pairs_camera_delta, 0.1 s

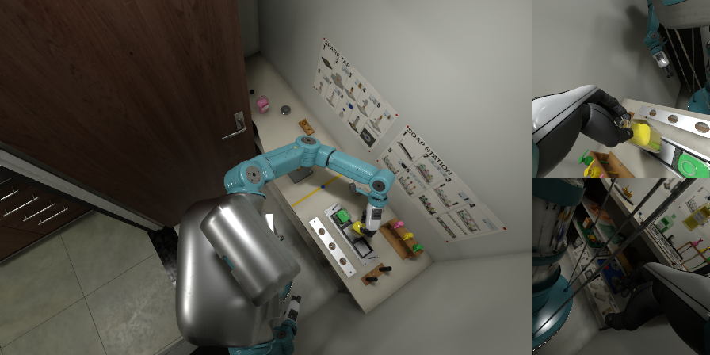R 111 576 1249, 4 32 95, 49 -83 26, 44, tips 15 18 124, 24 76 125, 6 76 125. L 370 183 1067, 1 37 93, -1 -93 37, 12, tips 15 -32 124, 24 -59 126, 6 -59 125. Base. Camera 2169, -2 -34 -94

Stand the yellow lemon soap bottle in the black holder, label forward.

R: rotation rx=+0.1 ry=+0.0 rz=+0.0 grip=+1 thumb thumb_x=+0 thumb_y=+0 thumb_z=+0 index index_x=+0 index_y=+0 index_z=+0 middle middle_x=+0 middle_y=+0 middle_z=+0 | L: position x=+34 y=+43 z=+13 rotation rx=-0.1 ry=+3.4 rz=+8.0 grip=-12 thumb thumb_x=+2 thumb_y=-18 thumb_z=-6 index index_x=-2 index_y=+10 index_z=-3 middle middle_x=-1 middle_y=+8 middle_z=-3
